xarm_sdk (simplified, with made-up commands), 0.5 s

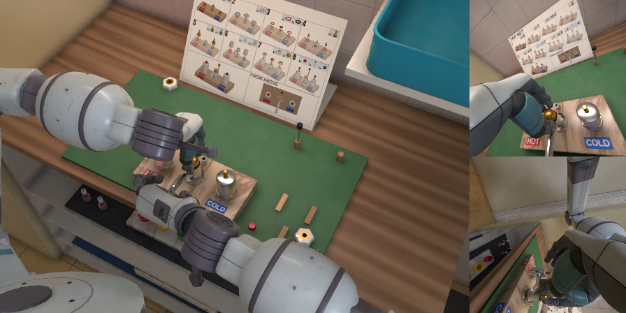R 499 262 140, 55 53 -64, -55 81 20, 42, tips 21 27 153, 30 89 155, 6 89 154. L 600 318 116, 1 -1 -100, -75 -67 0, 29, tips 22 -33 153, 33 -82 155, 9 -82 155. Base. Camera 237 -276 1043, 38 46 -80, 76 -65 -1
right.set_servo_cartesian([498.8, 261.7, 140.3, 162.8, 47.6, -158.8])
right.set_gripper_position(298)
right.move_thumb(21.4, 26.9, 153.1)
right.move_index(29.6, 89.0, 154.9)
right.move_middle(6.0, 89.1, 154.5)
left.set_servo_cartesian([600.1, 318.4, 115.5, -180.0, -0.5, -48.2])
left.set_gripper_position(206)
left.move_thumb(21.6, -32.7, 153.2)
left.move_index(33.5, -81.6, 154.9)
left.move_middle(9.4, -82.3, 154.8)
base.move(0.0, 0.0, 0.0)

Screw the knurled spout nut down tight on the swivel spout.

right.set_servo_cartesian([498.7, 262.0, 140.6, 162.8, 47.6, -158.8])
right.move_thumb(21.6, 26.2, 153.2)
right.move_index(29.7, 88.9, 154.9)
right.move_middle(5.9, 89.9, 154.5)
left.set_servo_cartesian([599.4, 319.0, 114.9, -179.9, -0.4, -64.1])
left.set_gripper_position(40)
left.move_thumb(23.3, -54.0, 147.6)
left.move_index(32.2, -69.0, 151.7)
left.move_middle(8.2, -69.8, 151.3)
base.move(0.1, 0.0, 0.0)
